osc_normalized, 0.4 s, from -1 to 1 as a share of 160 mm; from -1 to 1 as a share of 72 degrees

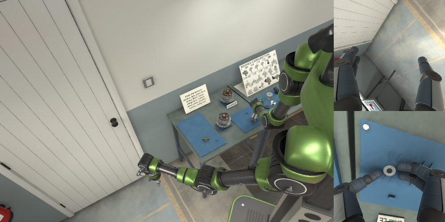R 209 -659 829, -1 -3 -100, 30 95 -3, 32, tips 0 -25 129, 12 24 131, -12 24 130. L 727 220 1018, 48 0 -88, -88 0 -48, 126, tips 0 75 145, 12 -74 147, -12 -74 147. Base. Camera 211 614 2184, 40 -58 -71, -89 -43 -15

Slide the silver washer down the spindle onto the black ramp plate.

[0.000, 0.000, 0.000, 0.000, 0.000, 0.000, 0.73, 0.000, 0.041, -0.001, 0.000, -0.039, 0.000, 0.000, -0.039, 0.000, 0.000, 0.000, 0.000, 0.000, 0.000, 0.000, -1.00, 0.000, 0.000, 0.000, 0.000, 0.000, 0.000, 0.000, 0.000, 0.000, 0.000, 0.000, 0.000]
